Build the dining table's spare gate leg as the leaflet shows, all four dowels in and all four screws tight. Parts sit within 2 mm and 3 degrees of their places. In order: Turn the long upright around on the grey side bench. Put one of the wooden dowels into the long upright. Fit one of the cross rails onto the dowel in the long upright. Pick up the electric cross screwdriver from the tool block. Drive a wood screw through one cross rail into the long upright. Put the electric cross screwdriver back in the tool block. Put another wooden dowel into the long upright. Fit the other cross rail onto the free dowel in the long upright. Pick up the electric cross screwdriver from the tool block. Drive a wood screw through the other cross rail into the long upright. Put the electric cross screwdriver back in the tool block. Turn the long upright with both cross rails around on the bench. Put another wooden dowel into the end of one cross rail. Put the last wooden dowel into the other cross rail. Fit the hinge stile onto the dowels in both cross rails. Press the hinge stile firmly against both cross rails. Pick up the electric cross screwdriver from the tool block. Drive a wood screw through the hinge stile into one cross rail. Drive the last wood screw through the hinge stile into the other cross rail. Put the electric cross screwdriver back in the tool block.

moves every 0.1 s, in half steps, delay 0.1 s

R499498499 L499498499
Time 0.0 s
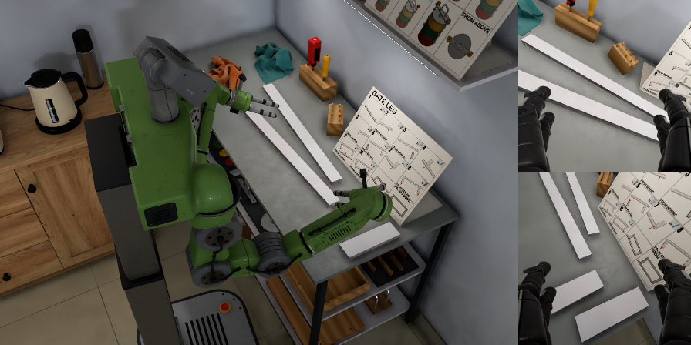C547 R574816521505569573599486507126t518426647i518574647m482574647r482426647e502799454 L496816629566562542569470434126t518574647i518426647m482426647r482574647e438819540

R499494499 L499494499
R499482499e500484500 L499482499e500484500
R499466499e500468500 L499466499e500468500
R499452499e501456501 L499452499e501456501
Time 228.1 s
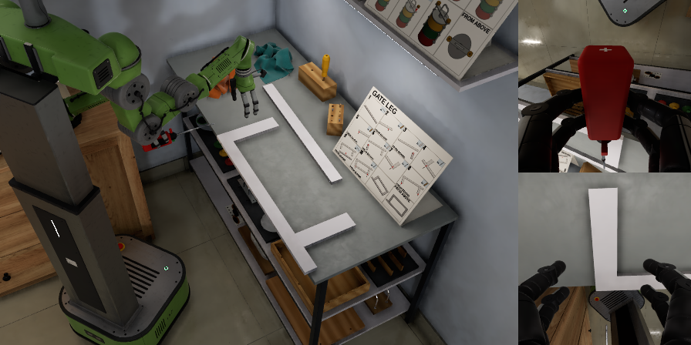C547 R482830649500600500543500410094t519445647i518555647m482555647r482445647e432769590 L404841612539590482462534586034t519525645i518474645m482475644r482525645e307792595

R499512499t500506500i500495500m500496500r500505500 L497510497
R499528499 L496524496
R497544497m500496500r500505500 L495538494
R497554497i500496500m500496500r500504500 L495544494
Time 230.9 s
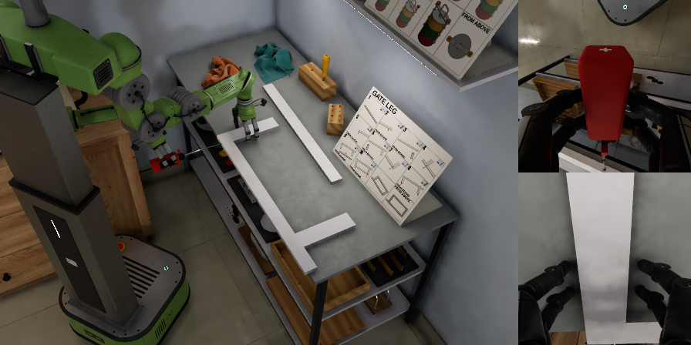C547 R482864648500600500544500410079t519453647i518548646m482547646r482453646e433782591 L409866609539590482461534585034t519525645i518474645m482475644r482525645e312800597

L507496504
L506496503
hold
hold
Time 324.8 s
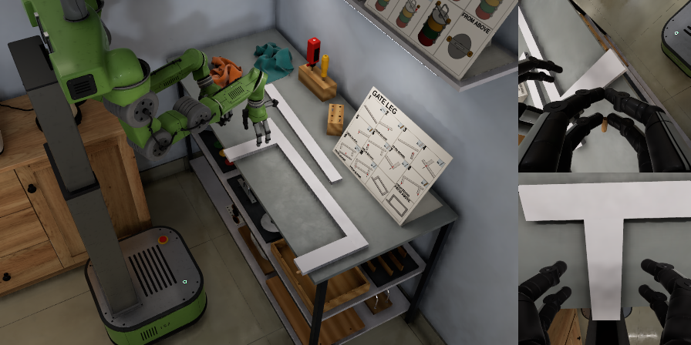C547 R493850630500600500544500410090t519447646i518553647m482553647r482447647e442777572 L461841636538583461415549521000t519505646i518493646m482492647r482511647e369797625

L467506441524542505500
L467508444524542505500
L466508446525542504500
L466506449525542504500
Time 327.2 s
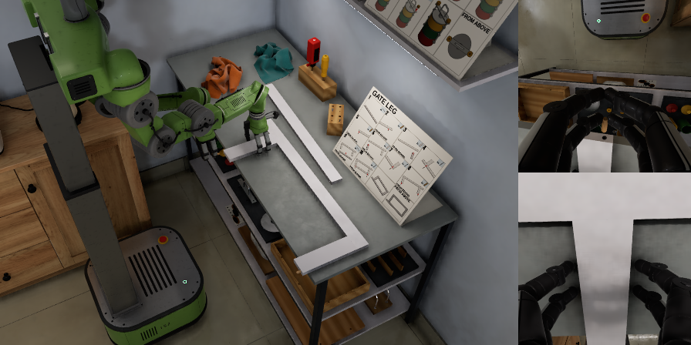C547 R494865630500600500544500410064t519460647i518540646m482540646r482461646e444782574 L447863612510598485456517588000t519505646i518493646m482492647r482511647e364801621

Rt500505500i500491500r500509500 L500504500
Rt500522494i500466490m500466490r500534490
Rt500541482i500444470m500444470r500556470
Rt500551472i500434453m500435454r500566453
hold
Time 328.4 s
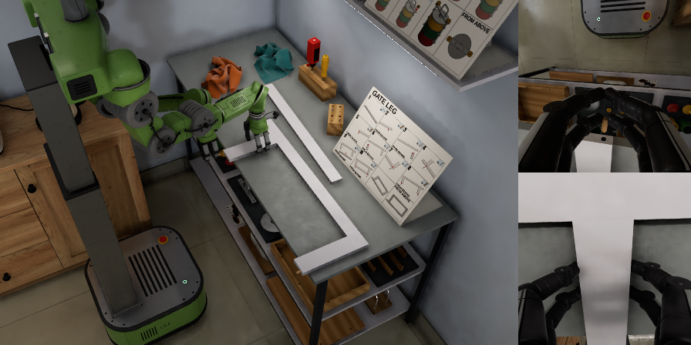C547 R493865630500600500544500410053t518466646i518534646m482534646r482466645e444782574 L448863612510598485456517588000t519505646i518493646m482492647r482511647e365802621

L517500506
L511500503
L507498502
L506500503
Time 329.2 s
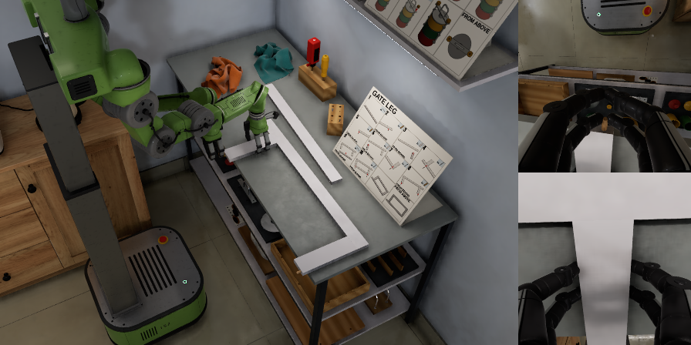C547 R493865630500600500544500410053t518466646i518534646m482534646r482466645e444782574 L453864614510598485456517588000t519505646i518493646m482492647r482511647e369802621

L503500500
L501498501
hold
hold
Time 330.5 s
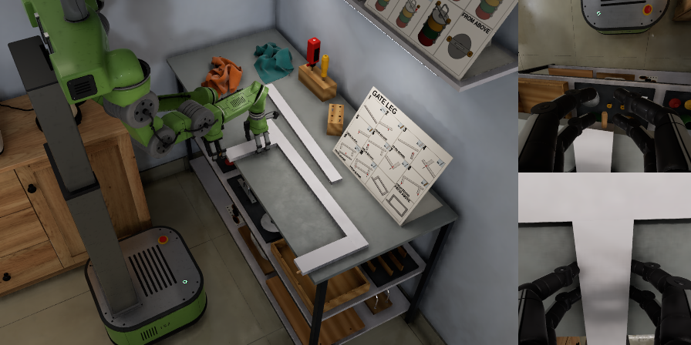C547 R493865630500600500544500410053t518466646i518534646m482534646r482466645e444782574 L454864615510598486456517588021t519519647i518481647m482481647r482519646e370802621

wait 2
L496500496499500499500
L492502494497500500500
L485502492
L479502489496502501500
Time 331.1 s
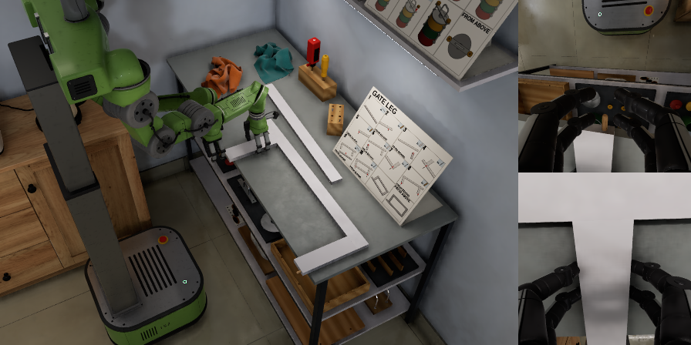C547 R493865630500600500544500410053t518466646i518534646m482534646r482466645e444782574 L452864614510598484456518588021t519519647i518481647m482481647r482519646e369802621

L481504488494502500500
L485504490
L488502492497500500500
hold
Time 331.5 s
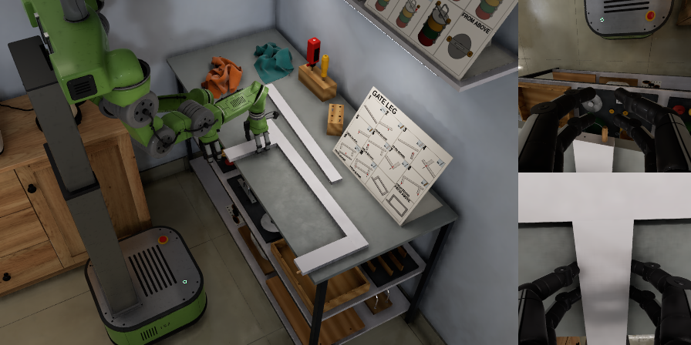C547 R493865630500600500544500410053t518466646i518534646m482534646r482466645e444782574 L449865612510598481457521588021t519519647i518481647m482481647r482519646e366802621

hold
Lt500499500
Lt500495500i500505500m500505500r500496500e506510500
hold
Lt500495500i500505500m500505500r500496500
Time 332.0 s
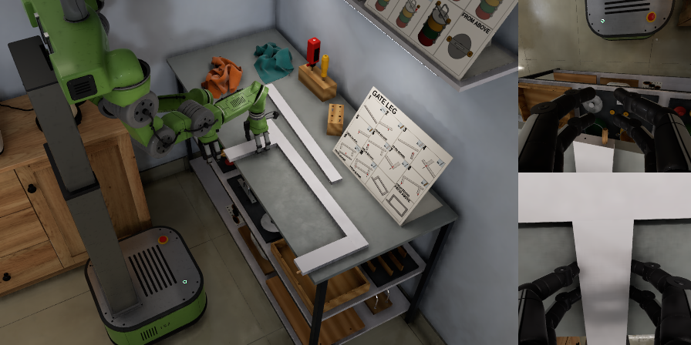C547 R493865630500600500544500410053t518466646i518534646m482534646r482466645e444782574 L449865612510598481457521588017t519516647i518483647m482483647r482518646e366803621

Lt500495500i500505500m500505500r500496500
Lt500495500i500505500m500505500r500496500
Lt500495500i500505500m500505500r500496500
Lt500495500i500505500m500505500r500496500
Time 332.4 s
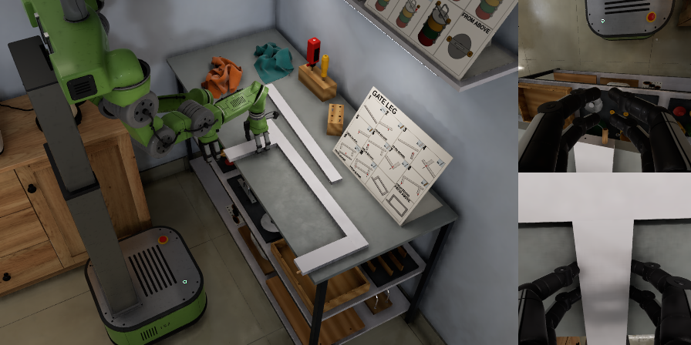C547 R493865630500600500544500410053t518466646i518534646m482534646r482466645e444782574 L449865612510598481457521588006t519510647i518488647m482488647r482514646e366803621

Lt500495500i500505500m500505500r500496500
Li500505500m500505500r500496500
Lm500504500r500496501
Lr500496500
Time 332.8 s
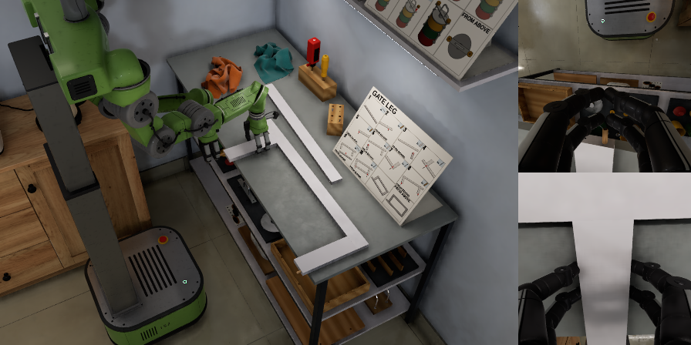C547 R493865630500600500544500410053t518466646i518534646m482534646r482466645e444782574 L449865612510598481457521588000t519506647i518492647m482493647r482509646e366803621

Lt500497499i500504498m500502499r500498499
Lt500486493i500520490m500519490r500483491
Lt500472482i500539472m500537473r500464475
Lt500458463i500553443m500551444r500449447
Lt500456458i500555434m500552436r500447439
Ri499436456m499436457r499564456 L500500500m500552437
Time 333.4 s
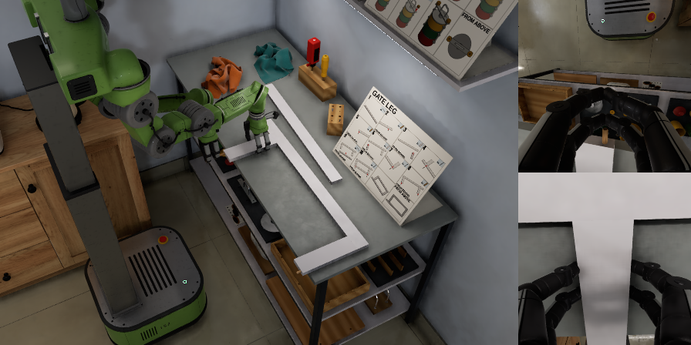C547 R493865630500600500544500410053t518466646i518534646m482534646r482466645e444782574 L449865612510598481457521588000t519502645i518494647m482497645r482506645e366803621

Ri499436456m499436457r499564456 L503498500t499458460m500552438
R497500497i499436456m499436457r499564456 L507498502t499459461r500448441
Ri499436456m499436457r499564456 L510498505
R494502497i499436456m499436457r499564456 L510498505t500460462
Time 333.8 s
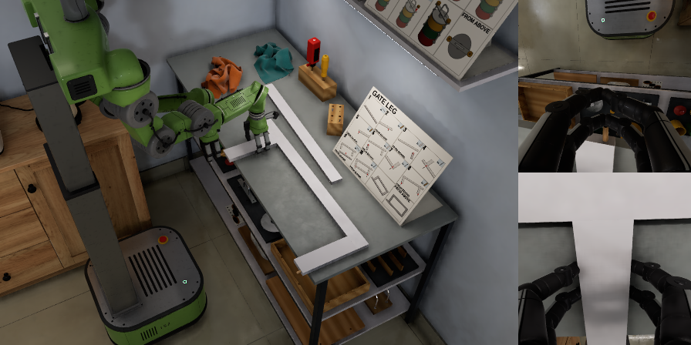C547 R493865630500600500544500410053t518466646i518534646m482534646r482466645e444782574 L450865612510598481457521588000t518501644i518493647m482497645r482506645e367803621

Ri499436456m499436457r499564456 L510496505
R493504496i499436456m499436457r499564456 L511496506
R493504496500500503500i499436456m499436457r499564456 L515496508
R492506494i499436456m499436457r499564456 L518494508
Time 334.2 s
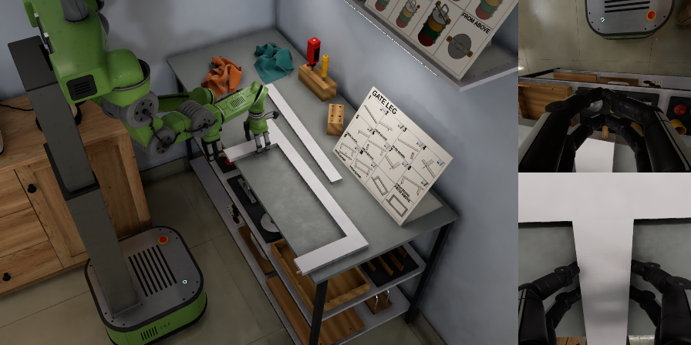C547 R494865630500600500544500410053t518466646i518534646m482534645r482466645e444782574 L452865613509598481457521588000t518501644i518493647m482497645r482506645e369802621

Ri499436456m499436457r499564456 L521494508
R488506492i499436456m499436457r499564456 L521494508
L518492508
R485508492 L517492506
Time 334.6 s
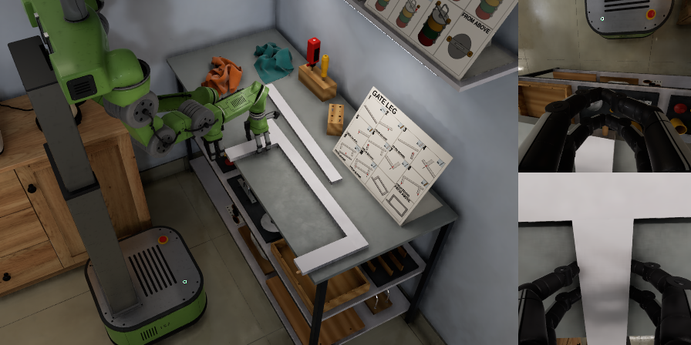C547 R494865630500600500544500410053t518466646i518534646m482534645r482466645e444782574 L453865614508598481457521588000t518501644i518493647m482497645r482506645e371802621

hold
hold
R483508491 L515492505
R482508489 L517492506
hold
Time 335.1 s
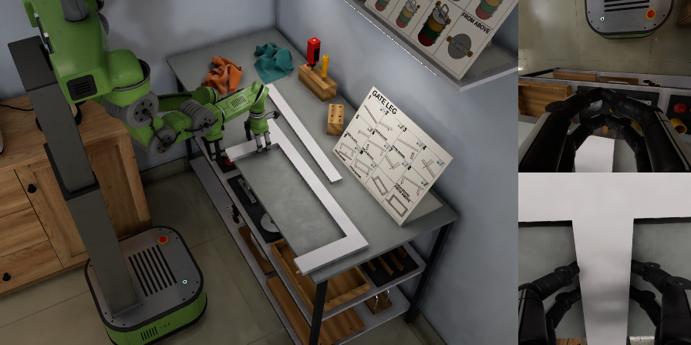C547 R494865630501600500543500410053t518466646i518534646m482534645r482466645e444782574 L453865615508598481457521588000t518501644i518493647m482497645r482506645e371802621

R479510489 L518492505
R478510488 L520492506
L520490506
R475512488 L520490506
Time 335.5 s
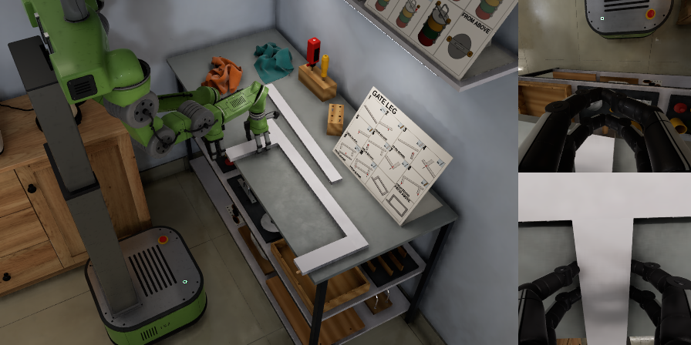C547 R494865630501600501543500410053t518466646i518534646m482534645r482466645e444782574 L454865615508598480457521588000t518501644i518493647m482497645r482505645e372802621

R474512486 L521490508
hold
L521490508
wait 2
L520492506
R479510489 L515492505
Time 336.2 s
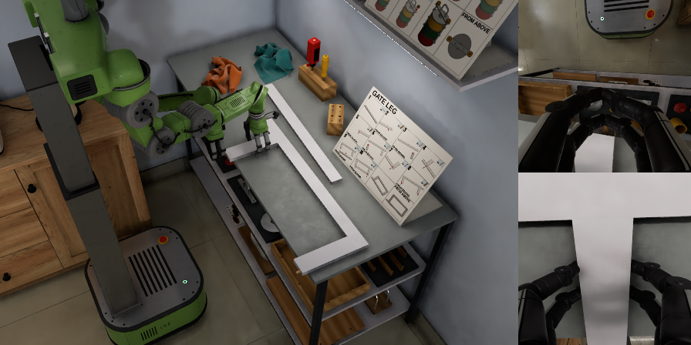C547 R494865630501600501543500410053t518466646i518534646m482534645r482466645e443783574 L454865615508598480457521588000t518501644i518493647m482497645r482505644e372802621

R483508491 L513494505
R488506492 L510494502
R490504495 L503496500
R493502496 L497496497
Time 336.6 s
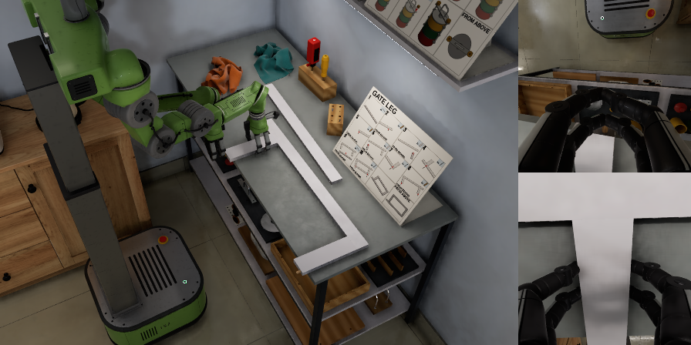C547 R494865630500600500544500410053t518466646i518534646m482534645r482466645e444782574 L454865615508598481457521588000t518501644i518493647m482497645r482505644e371802621

R497500497 L489494494
R499498499 L483488491t500461464i500555436m500551440r500449443
L481474491t500475481i500544461m500539465r500461467
Rt501539483i500446472m500446472r500554472 L483454491t500509499i500511490m500506493r500495494
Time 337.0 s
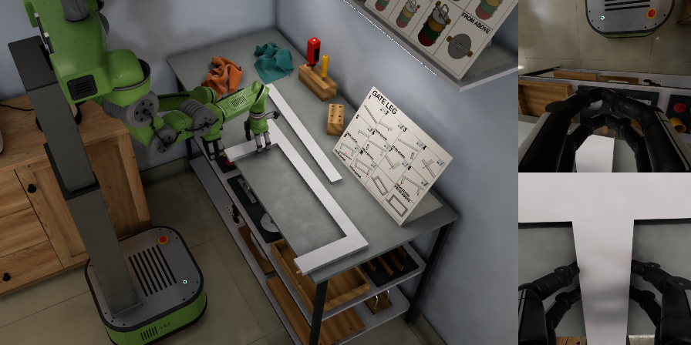C547 R494865630500600500544500410053t518466646i518534645m482534646r482466645e444782574 L452864614510598481457521588000t518501644i518493647m482497645r482505645e369802621

Rt500514497i500478495m500478495r500521495 L489434494t500541503i500466500m500461502r500538502
Rt500499500i500500501m500500501r500500501 L494422497t500543502i500456501m500455502r500542502
Rt499499500i500501500m500501500r500499500 L499428499i500458504e511482500
R499496499t500499500i500501500m500501500r500499500 L499442499e511488500
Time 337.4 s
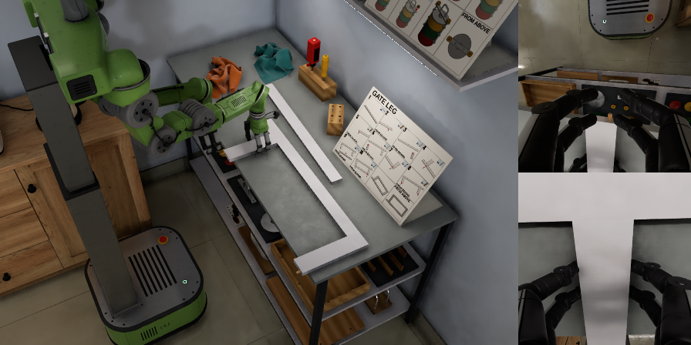C547 R494865630500600500544500410055t518465646i518535646m482535646r482465646e444782575 L450851613510598481457522588045t518535648i518474647m482472647r482530647e366799621

R499480499t500499500i500501500m500501500r500499500 L500466497m500493499
R497460497t500495500i500505500m500505500r500495500
R493438496t500488500i500512500m500512500r500488500
R488424492t500490500i500511500m500511500r500490500
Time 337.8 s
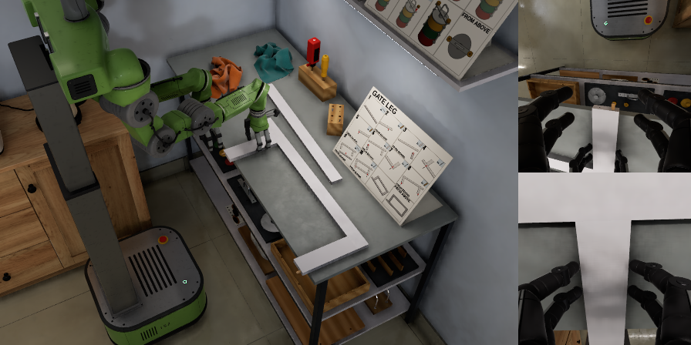C547 R494861630499600500544500410060t518462646i518538646m482538646r482462646e444780574 L450844613510598481457521588079t518548647i518453647m482452647r482548646e368797621

R483416494500500500500i500507500m500507500 L497498500
R482418492i500502500m500502500
R483430491e489480491
R488446492
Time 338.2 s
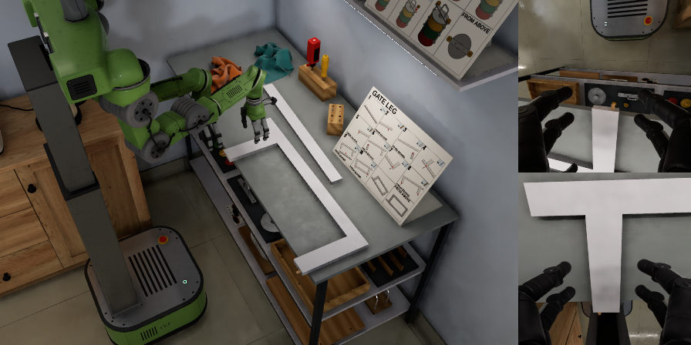C547 R490843629500600501544501410080t518452646i518548646m482548646r482452646e439775570 L449844613510598481457521588080t518548647i518453647m482452646r482548646e368797621

R493470496
R497488497
hold
hold
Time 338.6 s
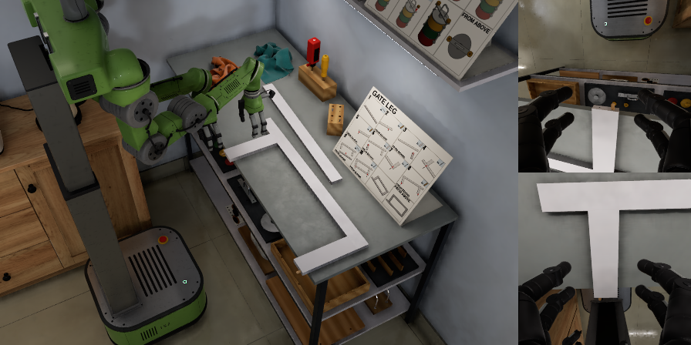C547 R489837628500600500544500410080t518452646i518548646m482548646r482452646e439773569 L450844613510598481457521588080t518548647i518453647m482452646r482548646e368797621

hold
B505495500
B515486500
B526476500
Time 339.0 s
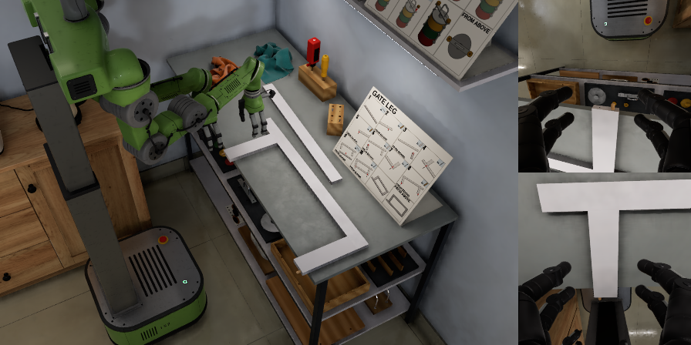C547 R490837628500600500544500410080t518452646i518548646m482548646r482452646e440773569 L450844613510598481457522588080t518548647i518453647m482452646r482548646e369797621

B536468500
B542462500
B546459500
B546459500
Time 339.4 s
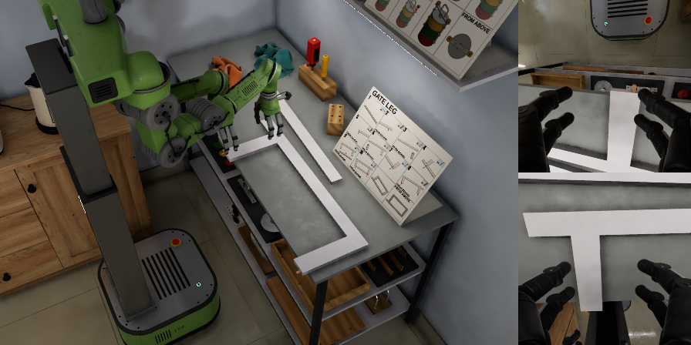C547 R511837622499600500544500410080t518452646i518548646m482548646r482452646e464773563 L472844607510598481457521588080t518548647i518453647m482452646r482548646e393797615

L494498500 B543462500
B536466500
B528473500
B519483500
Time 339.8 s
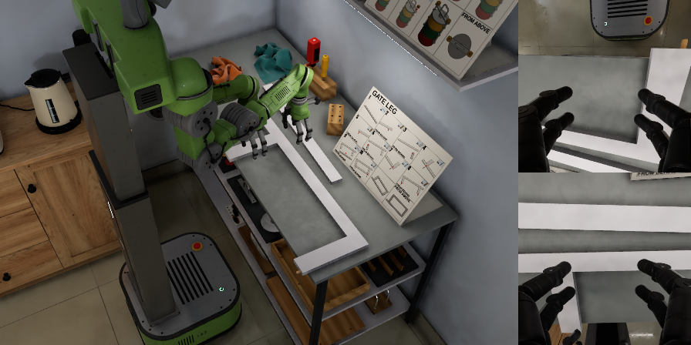C547 R534838617499600500544500410080t518452646i518548646m482548646r482452646e484773558 L494844602509598481457521588080t518548647i518453647m482452646r482548646e413797610

hold
hold
hold
hold
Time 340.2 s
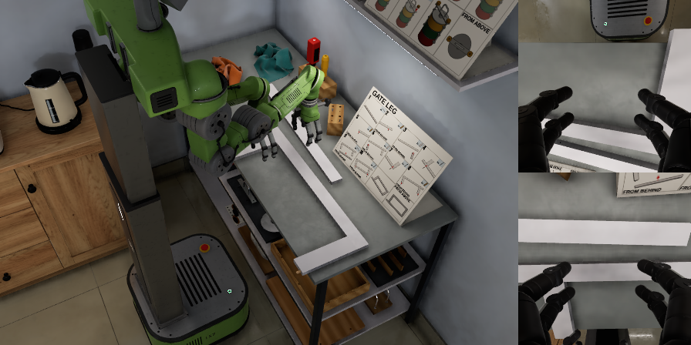C547 R538838616499600500544501410080t518452646i518548646m482548646r482452646e487773558 L499844601509598481457521588080t518548647i518453647m482452646r482548646e416797609

hold
hold
hold
hold
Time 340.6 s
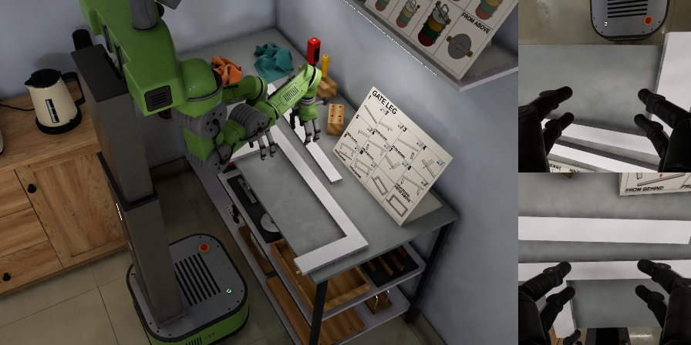C547 R538837616499600500544500410080t518452646i518548646m482548646r482452646e487773558 L498844601510598481457521588080t518548647i518453647m482452646r482548646e416797609

hold
hold
R512492472503492494500t500495500i500505500m500505500r500495500 L509500513500486503500t500496500i500504500m500505500r500495500
R530488442507484490500 L526500528503472506500t500487499i500518498m500519499r500481499
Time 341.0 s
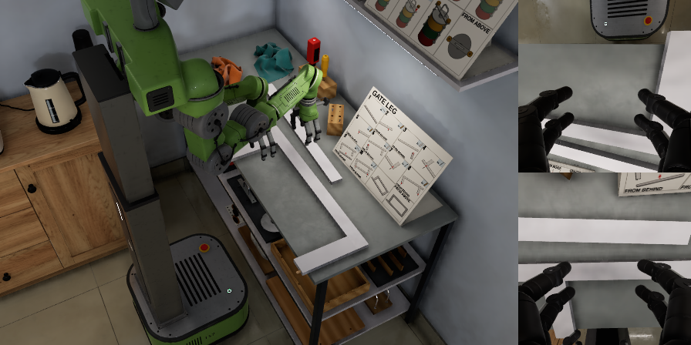C547 R538837616499600500544500410080t518452646i518548646m482548646r482452646e487773558 L498844601510598481457521588080t518548647i518453647m482452646r482548646e416797609

R546486411513478485500 L540500542503458509500t500495500i500506500m500507500r500493500
R553482393516474482500 L548500551503450509500t500503500i500496500m500496500r500504500
R558478380516470479500 L553502560504444510500
R561478378516468479500 L552502564504440510500t500504500
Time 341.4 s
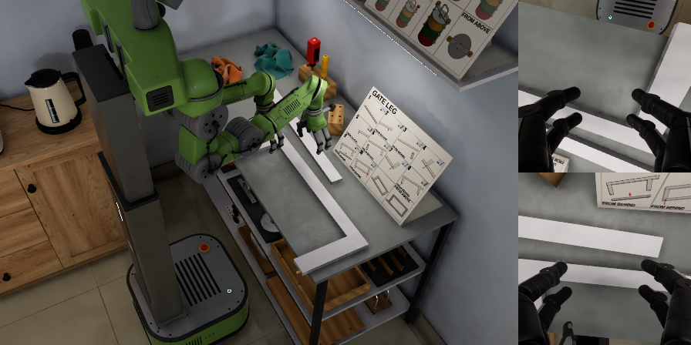C547 R548834597510599511559503420090t518447646i518553646m482553647r482448646e481779540 L507844611508598485430517569070t518544647i518458647m482458647r482541646e428794612

R561480383515468481500e482528443 L551502567505440509500e534488510
R558480389513470479500e495516472 L550502571505440509500e562484522
R549484405511474482500 L551500573505440509500
R538486426509480486500 L551500573505440509500
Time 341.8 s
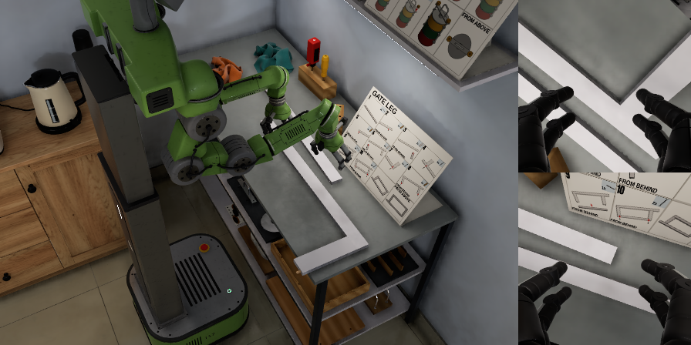C547 R561829573520595526576502435090t518447646i518553646m482553646r482448646e478783530 L518845626506599491406509533076t518546647i518454647m482454646r482546646e441790616

R520494457504490493500 L547502574507440507500
R505496485 L544502574507440507500
R497498500499500499500 L540502572507442504500
L537500569507444504500
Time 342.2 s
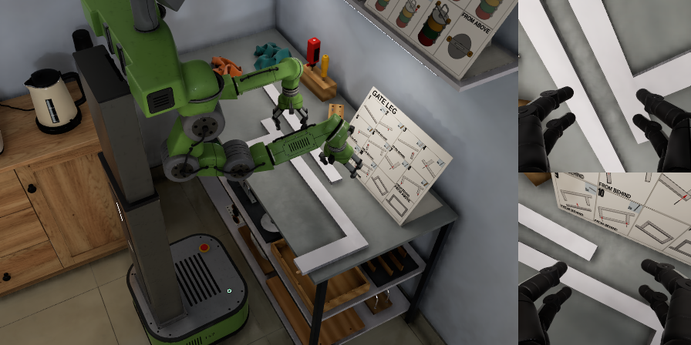C547 R566828566522593531580501441090t518447646i518553646m482553646r482448646e478784528 L527846639502600495400502496076t518546647i518454647m482454646r482546646e451786621

L531500559506454503500
L523500545504464502500
L512500524506480500500
hold
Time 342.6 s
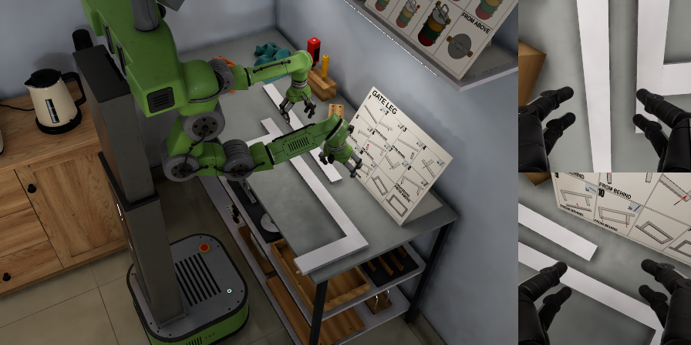C547 R566828566522593530580500441090t518447646i518553646m482553646r482448646e478784528 L534846652499600499407499463076t518546647i518454647m482454646r482546646e461780627

L497498500501500499500
hold
L497502500t500497500i500503500m500503500r500497500
L501518499t500495500i500505500m500505500r500495500
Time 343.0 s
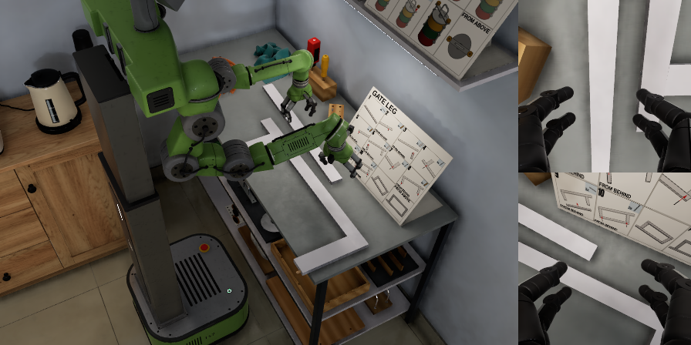C547 R565828566522593530580500441090t518447646i518553646m482553646r482448646e478784528 L534846653500600500408500460076t518546647i518454647m482454646r482546646e461780627

L504536496t500495500m500505500r500495500
L504550496t500496500i500505500m500505500r500495500
L504556496499500499500t500487498i500519497m500519497r500481497
L503554497t500498500i500502500m500502500r500498500
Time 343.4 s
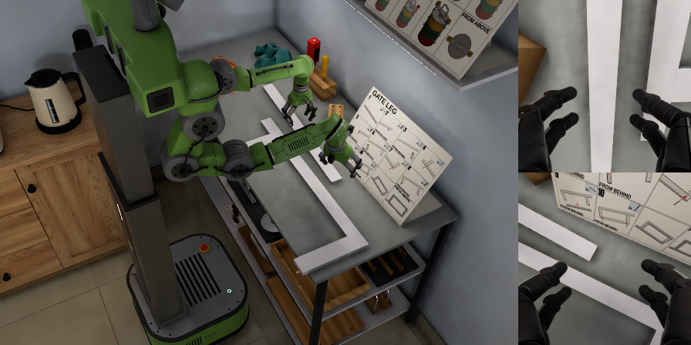C547 R566828566522593530580500441090t518447646i518553646m482553646r482448646e478784528 L535854652499600500408500460064t518540646i518460647m482460646r482540646e463782628

L501548499
L499536499
L497524500
L497512500i500499500
